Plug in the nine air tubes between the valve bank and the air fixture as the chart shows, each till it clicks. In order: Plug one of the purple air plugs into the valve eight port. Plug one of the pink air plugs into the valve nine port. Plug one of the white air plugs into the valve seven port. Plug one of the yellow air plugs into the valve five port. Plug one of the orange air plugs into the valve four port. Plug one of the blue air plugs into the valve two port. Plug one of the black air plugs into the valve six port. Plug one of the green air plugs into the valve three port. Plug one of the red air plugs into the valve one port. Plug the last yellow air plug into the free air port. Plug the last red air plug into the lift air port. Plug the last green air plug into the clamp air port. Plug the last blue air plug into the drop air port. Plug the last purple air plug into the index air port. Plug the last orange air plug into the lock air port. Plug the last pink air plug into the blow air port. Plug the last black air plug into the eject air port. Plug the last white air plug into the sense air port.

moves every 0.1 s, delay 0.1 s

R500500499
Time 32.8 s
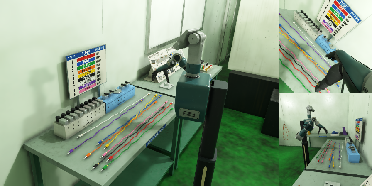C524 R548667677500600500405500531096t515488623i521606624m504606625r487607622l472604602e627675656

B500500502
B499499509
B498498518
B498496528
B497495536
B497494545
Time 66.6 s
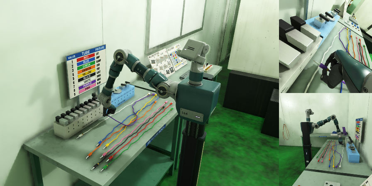C524 R451733654482598502545506589002t518534607i518557609m507545563r490543556l478541551e482608627

R494499503500500501500
R496499503
hold
R500499500
hold
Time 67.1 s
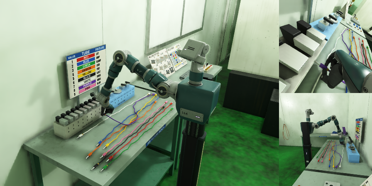C524 R447733656481598502544507589002t518534607i518557609m507545563r490543556l478541551e481609627

hold
R497499502
R492499504
R490500506
R488499507
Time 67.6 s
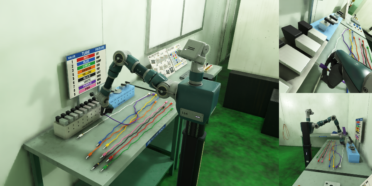C524 R446733657481598502544506589002t518534607i518557609m507545563r490543556l478541551e481610627

R489499506
R487499506
R488500506
R490499505
hold
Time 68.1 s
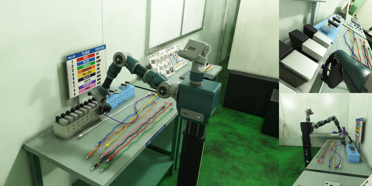C524 R442734660482598502545506589002t517534607i518557609m507545563r490543556l478541551e480612628

hold
R495499502
R498499500
R500499499
R502500498
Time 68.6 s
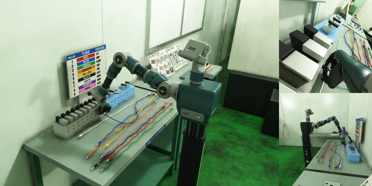C524 R442733660481598503545506589002t517534607i518557609m507545563r490543556l478541551e480613628

hold
hold
Rt502517490i504484489
R500499499t500506497i501494497
Rt500499500i500501500
R501498498t500498500
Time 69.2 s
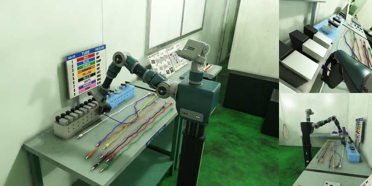C524 R442733660481598502544506589002t517534607i518557609m507545563r490543556l478541551e480612628

R506494496t500498500i500502500
R512487493500498500500t500497500i500502500
R520479488500492499500t500495500i499507499m500500502r500499501l500499501
R526475482500486499500i499507499m500499505r500500503l500499504
R526481469500481498500t500498500m500498507r500498506l500499503e512473492
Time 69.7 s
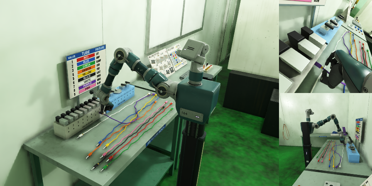C524 R447727656482598501537506592010t517529607i518563608m507545565r490543557l478541552e483605626

R520489455500477498500m500499507r500499503l501499506e508482493
R513498447499475498500m500500505r500497504l501499504
R510502444499476498500m499501503r500498503l501499504
R509504443499476497500r500499504
R508504442499476498500m500500501r500500502
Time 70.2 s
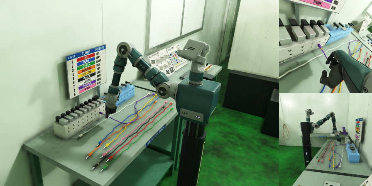C524 R455723631486599492497507600013t517528607i517567608m506544573r490539564l479539559e487596622

R508504442499476498500r500501502
R509504442499476498500i500499500m500500501
R508504443499476498500
R508505443499476498500
R508505442499476498500
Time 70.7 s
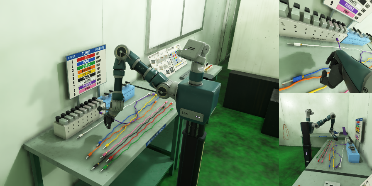C524 R458725600495599486455510589012t517528607i517566608m506543574r490540566l479539559e482601621

R509504442499476498500
R508505442499476498500
R508507444499477498500
R507512451499479498500
R506515460499482498500
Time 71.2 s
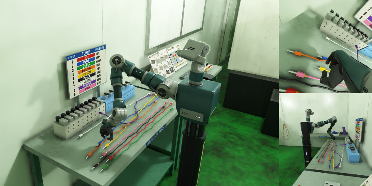C524 R461728570505599485423514562012t517528607i517566608m506543574r490540566l479539559e475618621

R505514471499486499500
R504510480499490500500
R503506490
hold
hold
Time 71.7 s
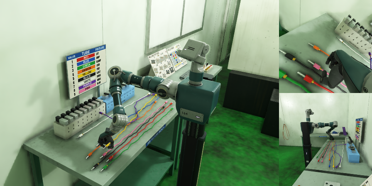C524 R463734559510598485413516546012t517528607i517566608m506543574r490540566l479539559e472638624

R501499500
R501500499
R500504496500501500500
R499509493500502500500
R499514491500503499500
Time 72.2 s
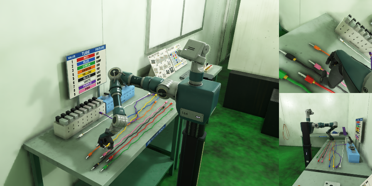C524 R462735558509598485413516547012t517528607i517566608m506543574r490540566l479539559e472640624

R499517492500503500500
R500516495
R501512498
R501506500
hold
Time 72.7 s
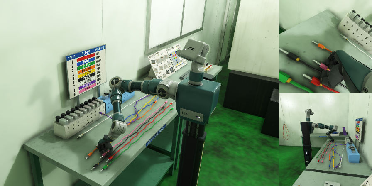C524 R461743555509598485415516550012t517528607i517566608m506543574r490540566l479539559e474657625

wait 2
Rt501505500i501495500
hold
R501500500t500504500i500495500
Ri501495500
Rt500501500i501495500
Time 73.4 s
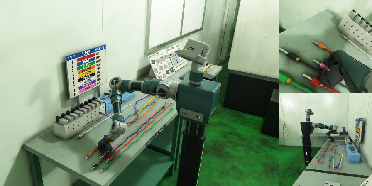C524 R461743555509598485415516550006t518532607i518561608m506543574r490540566l479539559e474657625

Rt500502500i501494500
Rt500502498i500497498
Rt501509494i501492494m500500497r500500497l500501498
Rt502516490i503487490l501500497
Rt502517490i503485490m500500497r500500497l501500497
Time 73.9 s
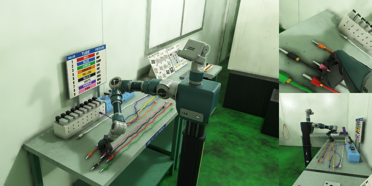C524 R461743555509598485415516550003t518533607i518558608m506544574r490540565l479539559e474657625

Rt502518490i504484491m500500497r500500497l501501498
Rm500500497r500500497l501501498
R501499500t501518489m500500497r500500497l500500498
Rm500500497r500500497l500500498
R501497500
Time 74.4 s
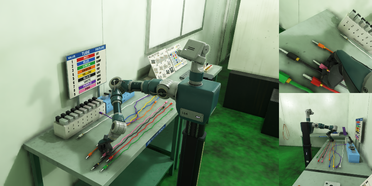C524 R461743555509598485415516550003t518533607i518557608m506544568r490540561l479540555e474657625

R501494500m500500497r500501497l500501498
R500488502500502500500
R497482505500507500500m500500497l500501498
R491477509500513500500
R485475513499519500500t501519488m500501498r499501499l500501499
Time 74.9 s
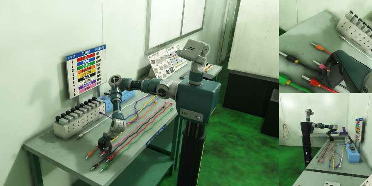C524 R460738556508598484417516553003t518533607i518557608m506544564r490541557l479541552e473652625

R480476518499524500500
R477478522500526500500
R475483524500527500500r500502499
R473487526500527501500
R475492532500527501500
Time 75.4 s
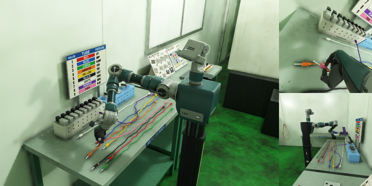C524 R449728566501598482446516583003t518533607i518557608m506545562r490542556l478542551e472633623

R481493539500527500500
R492495547500525500500
R505496553500522501500
R514498556501518501500
R519498557501516500500
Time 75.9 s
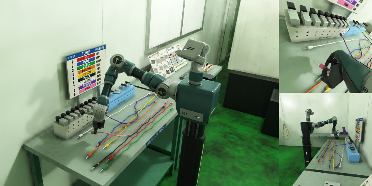C524 R442725587492598484488515598003t518533607i518557608m506545562r490543556l478542551e476616623

R520499556500515500500
R520500556500515500500
R520500556500515500500
R520499556500515500500
R520499556500515500500
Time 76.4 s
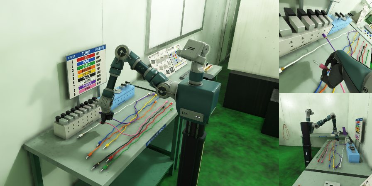C524 R452725617488598487516515598003t518533607i518557608m506545562r490543556l478542551e484601624

R520499556501514500500
R520500555501514500500
R520500555500515500500
R516504550500513500500
R509510541501510500500
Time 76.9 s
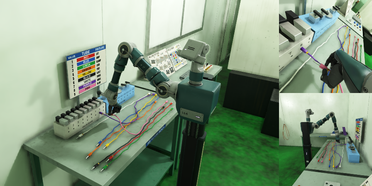C524 R463725646485598491542515590003t518533607i518557608m506545562r490543556l478542551e489596626

R502516527501506500500
R496518514
R496513504
R498506500
hold
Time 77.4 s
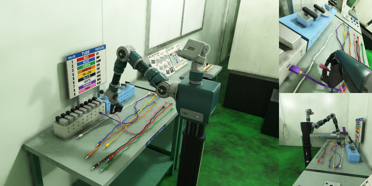C524 R464732659484598493551515585003t518533607i518557608m506545562r490543556l478542551e486603629

hold
hold
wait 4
R494500503501499502500
R487501507502498504500
R482501510503497505500
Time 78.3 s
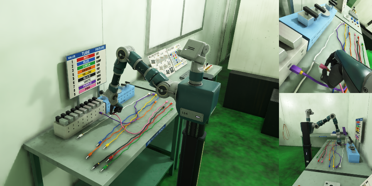C524 R463733660483598494550514586003t518533607i518557608m506545562r490543556l478542551e486604629

R482501510503497505500
R486500508502498504500
R491499506501499502500
R494499504
R495499503
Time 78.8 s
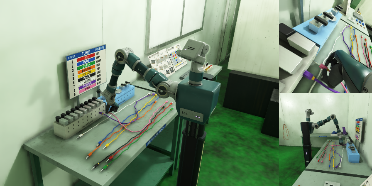C524 R454733665477597496545514588003t518533607i518557608m506545562r490543556l478542551e484606629

hold
hold
hold
R496499501
R492499504t500519487i503485491
